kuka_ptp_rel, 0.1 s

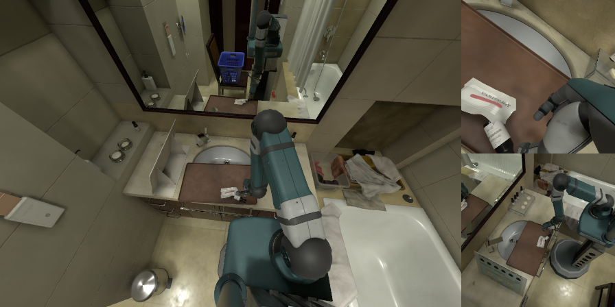R joints -22 61 135 -44 20, 365 150 858, -20 15 -97, 98 9 -19, 24, tips 15 20 124, 16 74 126, 6 44 74. Torso joints 813. Base. Head 8 55. Camera 12 183 1755, 57 8 -82, 14 -99 0

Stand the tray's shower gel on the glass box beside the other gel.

PTP_REL {A1 -0.58, A2 -0.80, A3 -0.81, A4 2.22, A5 -5.12}
GRIP(24.2)
